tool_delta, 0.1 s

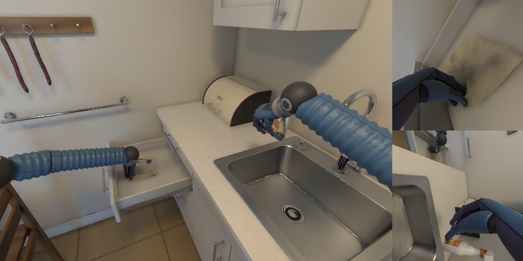R 275 369 610, 40 85 36, -67 0 74, 18, tips 15 25 144, 23 58 142, 6 58 142, -11 58 138. L -383 818 827, -12 98 -15, 40 -9 -91, 1, tips 14 -35 143, 22 -50 141, 6 -52 142, -11 -47 137. Camera 1457, 0 51 86, 100 0 0

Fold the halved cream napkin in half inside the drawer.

R500500500500500500499t499499500i500500500m500500500r500500500 L499500504500500500499t502489499i500505499m500503498r500501500
